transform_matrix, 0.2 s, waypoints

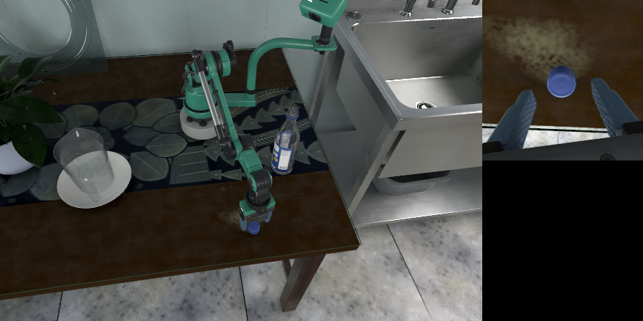R 391 144 42, 0 0 -100, -34 94 0, 54. Camera 800 69 800, -62 5 -78, 4 100 3
matrix: -0.939 -0.343 -0.001 0.391 -0.343 0.939 0.000 0.144 0.001 0.000 -1.000 0.042; gripper: 0.054

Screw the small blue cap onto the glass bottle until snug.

matrix: -0.939 -0.343 -0.001 0.391 -0.343 0.939 0.000 0.144 0.001 0.000 -1.000 0.027
